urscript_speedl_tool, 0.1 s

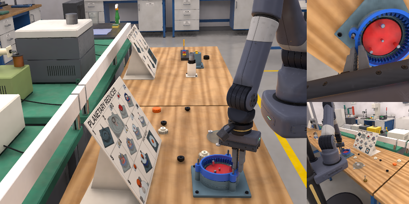R 237 584 956, 0 100 0, -87 0 50, 5. Base. Camera 655, -1 36 93, 100 3 0

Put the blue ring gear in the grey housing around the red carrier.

speedl(in_tool([-0.002, -0.001, 0.024, 0.00, 0.00, 0.00]), a=5)
rq_move(255)
set_base([0.000, 0.000, 0.00])
